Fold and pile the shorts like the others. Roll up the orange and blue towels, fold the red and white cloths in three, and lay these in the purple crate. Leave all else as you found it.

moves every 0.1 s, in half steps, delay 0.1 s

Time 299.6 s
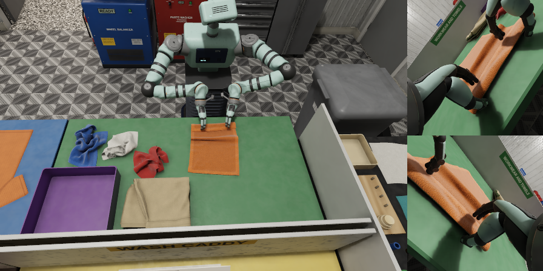C555 R509783470499598481511481402051t513509604i517571605m504573605e431747504 L546783475499598479520521596043t513487604i518433605m504431605e620713513

R498504499t500508500i500496500m500499500 L498504499501500498500t500499500i500501500m500504500
R500500500497500501500t500502500m500496500 L499500497496500498500t500497500i500502500m500502500
R500498500496500500500t500502500i500497500m500498500 L499502497494500499500t501494500i500504500m500502500
R501500498496500500500i500498500m500498500 L501502498493500501500
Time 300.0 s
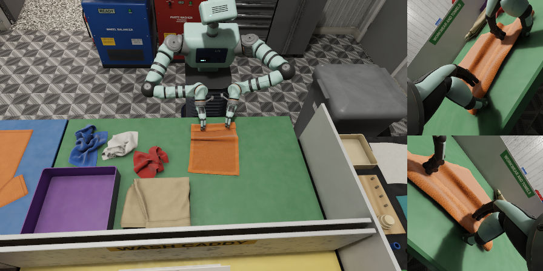C555 R509784470499598481511481402043t513513604i517568605m504570605e431748504 L546783474499598479520521596039t513486604i518435605m504433605e619713512

R499500497496500500500t500501500i500497500m500495500 L501502498495500502500t501494500i500504500m500502500
R499500497493500501500t500503500m500499500 L499502497493500501500t500495499i500504499m500503499
R498500495493500501500t500507500i500496500m500498500 L499502497493500501500t500495499i500504499m500504499
R498500495493500501500e501498498 L500502496493500501500
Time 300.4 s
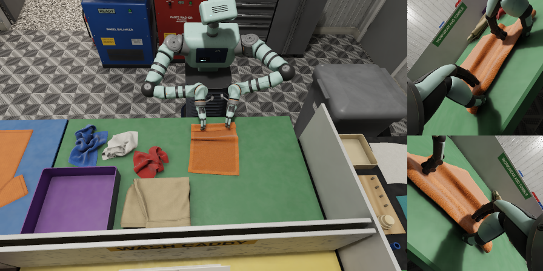C555 R509784469499597477511477403040t513514604i517565605m504567605e431749504 L546784474499597474520525595028t513479604i518441605m504436605e619715512

R500500496491500500500t500506499i500496499m500498499e501498498 L500500496491500500500t500498500i500502500
R500500496489500499500t500505499i500496499m500497500 L499500497491500500500t500499500i500502500m500502500
R499500497488500501500i500496500m500497500 L498500499491500500500t500499500
R499500497488500501500t500503500m500497500 L501500498489500499500t500499500i500502500
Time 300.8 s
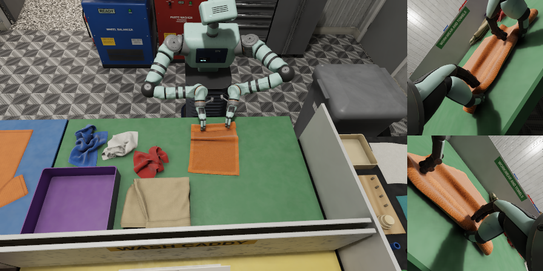C555 R508784467499596471511471405028t513521603i517560605m504565605e431749504 L546784473498595469520531593022t513475603i518443604m504439604e619717512

R499500497487500500500i500498500 L501500498488500501500m500501500
R499500497485500499500t500503500i500498500m500497500 L499500497488500501500t500499500m500502500
R499498497488500501500i500497500 L499500497489500499500i500501500
R499498497493500501500t500502500m500497500 L499498497t500499500i500501500
